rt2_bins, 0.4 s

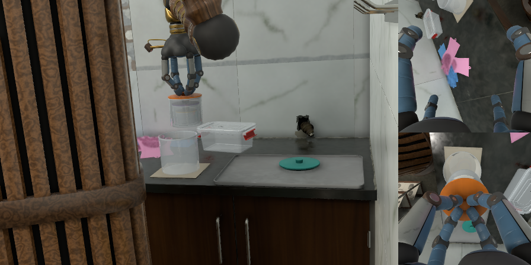R 432 -367 271, 0 0 -100, 32 -95 0, 18, tips 0 -19 178, 19 0 178, 0 19 178, -18 0 178. L 584 114 293, 4 -73 -68, -91 26 -32, 195, tips 0 110 179, 110 0 179, 0 -110 179, -110 0 179. Base. Camera -1054 -153 456, 96 -16 -21, -18 -98 -8

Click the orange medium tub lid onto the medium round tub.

0 134 153 121 128 128 128 251 128 128 128 128 128 128 128 128 128 128 128 128 128 128 128 128 128 128 0 128 128 128 128 128 128 128 128 128 128 128 128 128 128 128
